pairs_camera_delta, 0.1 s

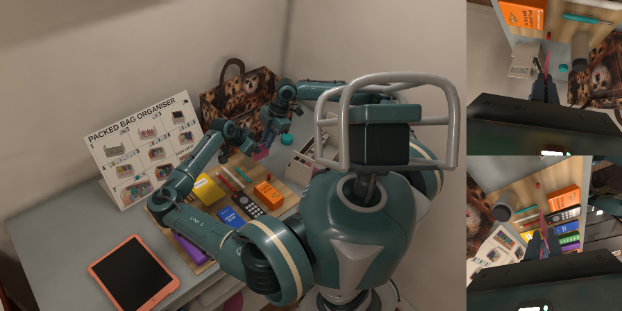R 113 -43 1275, -26 79 56, 54 60 -59, 16. L 80 -22 1266, 54 28 79, -54 -60 59, 3. Base. Camera 1102, 1 -70 -72

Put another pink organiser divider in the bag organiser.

R: position x=-2 y=+7 z=+4 rotation rx=+0.1 ry=+0.0 rz=+0.0 | L: position x=+0 y=+0 z=+0 grip=-3 | base forward=+0 left=+0 turn_left=+0.0
